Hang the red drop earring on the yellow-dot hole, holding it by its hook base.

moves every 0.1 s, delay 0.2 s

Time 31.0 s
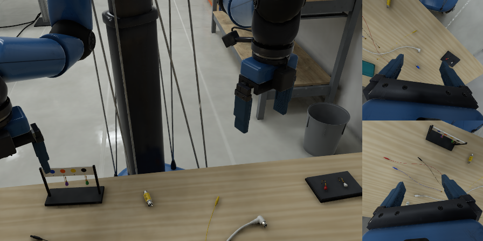C536 R424611358500600500583500556094e437576433 L537599384500600500583500556094e533561462

hold
R500502500 L500502500
R500509500e500509500 L500509500e500509500
R500515500e500517500 L500515500e500517500
R500515500e500518500 L500515500e500518500
R500509500e500510500 L500509500e500510500
R500503500 L500503500
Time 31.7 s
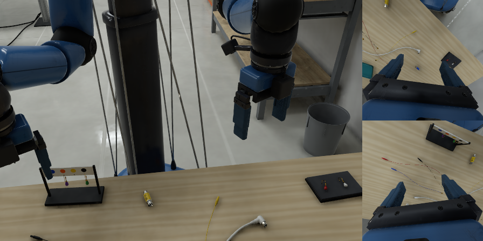C536 R424616358500600500583500556094e437580433 L537604385500600500583500556094e533565462

hold
hold
hold
hold
R503501500500498501460 L504504500500497501460
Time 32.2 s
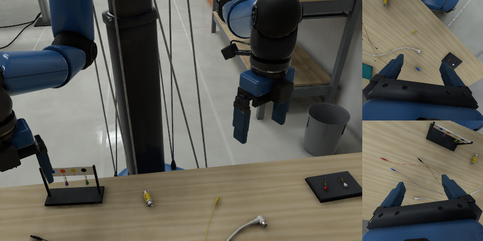C536 R424618358500600500583500556094e437582433 L537605384500600500583500556094e533567461

R505502501501497502460 L508507500499493502460
R507502501501496503460 L510510501498489503460
R508503502501495504500 L512512501498487503500
R510504502502494505500 L515514501498486504460
R511504502502493506460 L515515501498484504460
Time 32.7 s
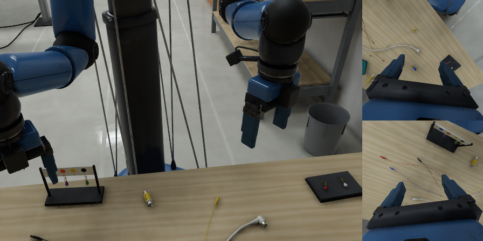C536 R426619358496600501580502560088e438582433 L540609384497600498575504566082e535568463

R512504502502492506460 L516515502498483504462
R512504503502492506460 L516514502498484505500
R512504503502492506472 L515514502498484505500
R512504503502491507500 L515514503498483504500
R512503503502491507500 L515513503499483505500
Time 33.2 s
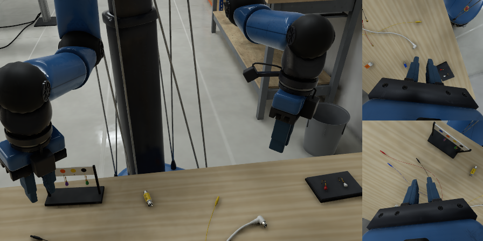C536 R433621359485599504570508571016e441583434 L549617385489599493551512585022e539570467

R512502503501492506500 L514513503499484505500
R512502503501492506500 L514513504498484505500
R511502503501491507500 L514513504498484505500
R511501503501491507500 L514512504499483505500
R511501503501492506500 L514512505499483505500
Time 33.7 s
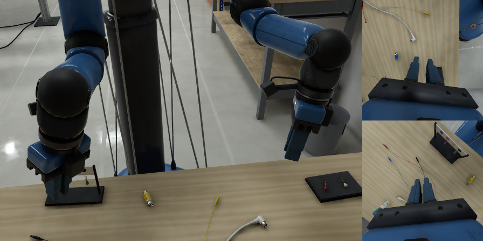C536 R439623361471596503556514582010e444583436 L557625387483598486520517596022e543572471

R511501503501492506500 L513512505499484505500
R511501503501491507500 L514511505499484505500
R510500504501491507500 L513510505499484505500
R510500504501492507500 L513511505499484505500
R511500503501492506500 L513511505499483506500
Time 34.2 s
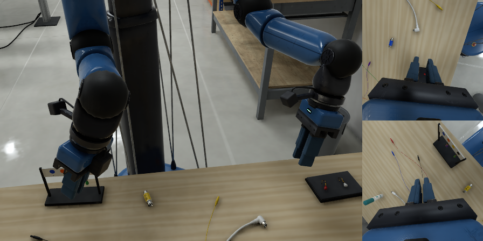C536 R446623362459591499539519590010e446583438 L565631389479595478487519597022e546574475

R511499503500491506500 L513511506499484506500
R510499504500491507500 L513510506499484505500
R510499503500492507500 L513509506499484505500
R511498503500492507500 L513510507499484506500
R511497503500491507500 L513510507499484506500
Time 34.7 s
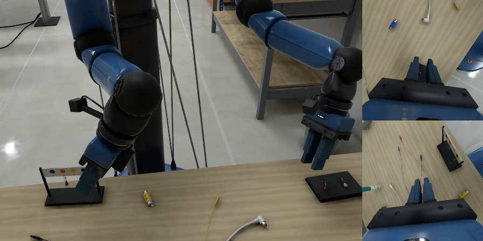C536 R451623364449586493522521595010e448583440 L572637392477593471458518589022e548576480

R511497503500491506500 L512509507499484506500
R510498503500492506500 L512509507499483506500
R510498504499492507500 L512509508499484506500
R510497504499492507500 L512509508499484506500
R510496503500492506500 L513508508499484506500
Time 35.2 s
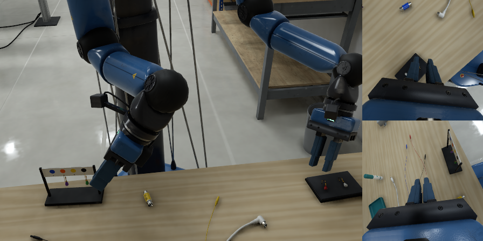C536 R457622365440578484504523597010e449584442 L579643395477590462431512571022e550577484

R510497503500492506500 L512508508500485506500
R508498502499494504500 L510507507500487505500
R505498502499496503500 L508506506499489505500
R504498502500497503500 L507505506499490504500
R504498501500497502500 L506503504500492503500
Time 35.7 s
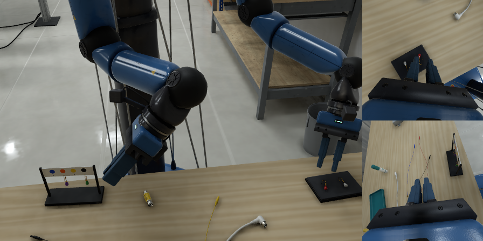C536 R463620367434571473486524596010e450584444 L586647400479586454412503547022e551578488

R503499500499498501500 L503501502500496501500
hold
L500500500500500500500
hold
hold
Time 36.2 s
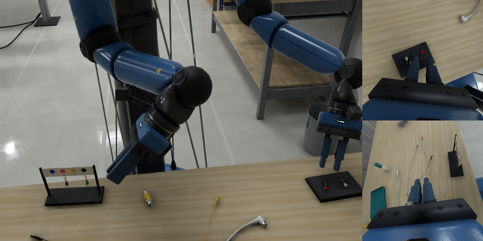C536 R464620368433568470482524595010e450584445 L588649401480585452407500538022e551579490

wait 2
L498504495500499500500
L496508489
L496510487
L496511488500499500500
L497509491
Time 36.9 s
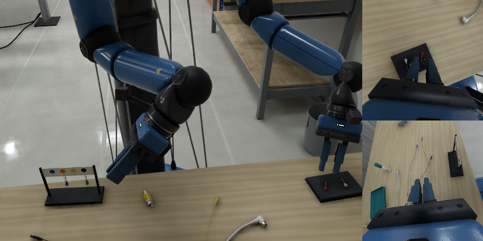C536 R464620368433568470482524595010e450584445 L587651399480585452407500537022e551578488

L498507495
R499499501 L498505497
L499504498
hold
hold
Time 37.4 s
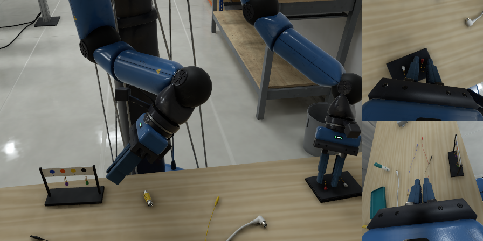C536 R464620368433568470482524595010e450584445 L585656394481585452407500536022e553576483

hold
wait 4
L499501500
L498502500500500500497
hold
hold
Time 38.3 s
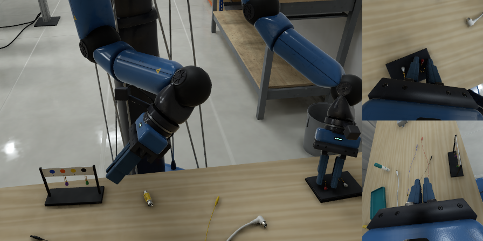C536 R464620368433568470482524595010e450584445 L585656394481585452407500536022e553576483

hold
hold
L500500500499499500497
hold
L500500501500500500497
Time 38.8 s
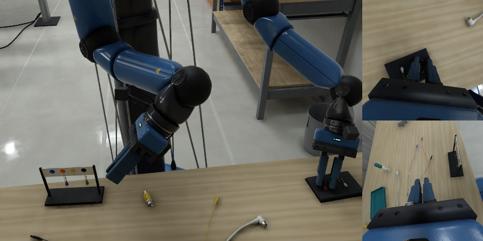C536 R464620368433568470482524595010e450584445 L585657394481585452407500536019e553576483

hold
L500500500500500500497
hold
L500500500500500500497
hold
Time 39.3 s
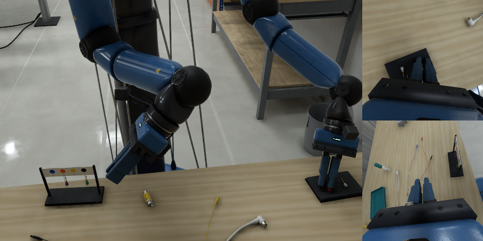C536 R464620368433568470482524595010e450584445 L585657394481585451407500536010e553576483

L500500500500500500497
hold
hold
hold
hold
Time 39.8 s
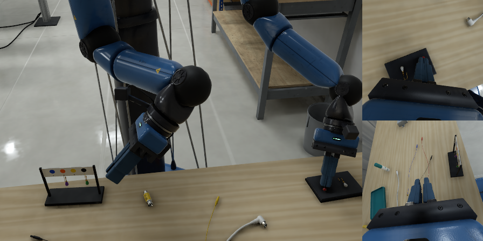C536 R464620368433568470482524595010e450584445 L585657395481585451407500536000e553576484

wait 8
L500501499500500500522
hold
hold
hold
hold
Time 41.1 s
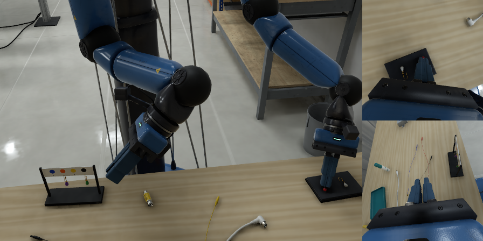C536 R464620368433568470482524595010e450584445 L585657394481585451407500536000e553576483

hold
hold
hold
hold
hold
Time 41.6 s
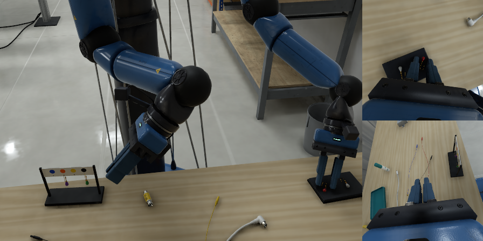C536 R464620368433568470482524595010e450584445 L585657394481585451407500536022e553576483

L499500499500503500500
L498500498499506500500
L498500497499507500500
L498500498500507501500
L498500497500507501500
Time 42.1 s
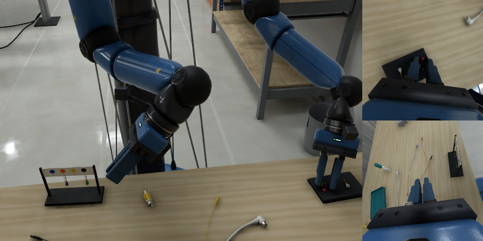C536 R464620368433568470482524595010e450584445 L584657394479585451408500540022e554575482

L498501497499507500500
hold
hold
hold
hold
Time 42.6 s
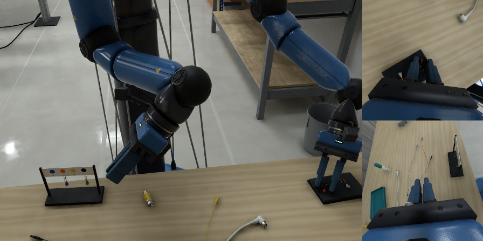C536 R464620368433568470482524595010e450584445 L584657393473584453413500550022e557573478

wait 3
L500500500
L500499500
L499499499
L499499497
hold
L500500499
L500501500500500500497
hold
hold
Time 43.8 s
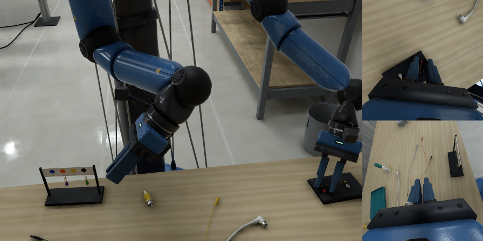C536 R464620368433568470482524595010e450584445 L583657392473584453413500550022e557572478

L500500500500500500497
hold
L500500500500500500497
hold
L500500501500500500497
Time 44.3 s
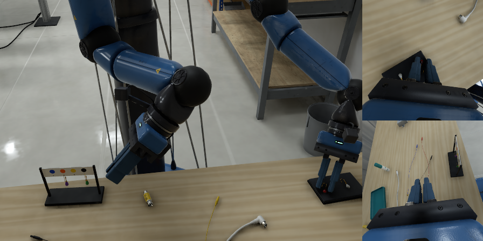C536 R464620368433568470482524595010e450584445 L583657392473584453413500550016e557572478

hold
L500500500500500500497
hold
hold
hold
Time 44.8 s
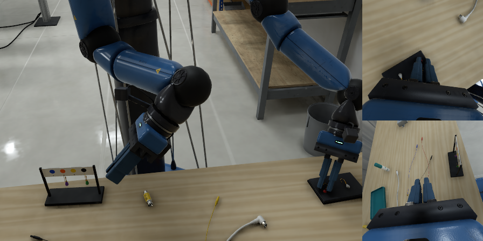C536 R464620368433568470482524595010e450584445 L583657392473584453413500550010e557572478

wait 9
L500500500500500500504
hold
hold
hold
hold
L501500500
L501500499
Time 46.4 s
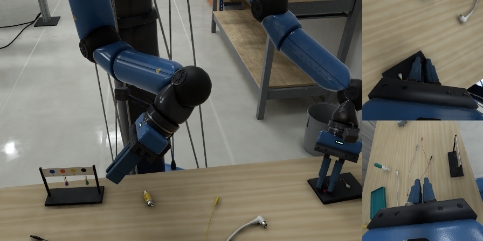C536 R464620368433568470482524595010e450584445 L583657392473584453413500550014e557572478

L502499499
L502499499500501500500
L501499500
L501498500500502500500
L501497500500503500500
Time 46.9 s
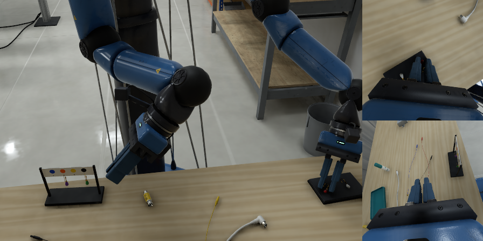C536 R464620368433568470482524595010e450584445 L584656392473584453414500551014e558572477

L501497499
L502498499500502500500
L502497499500502500500
L503497499500502500500
hold
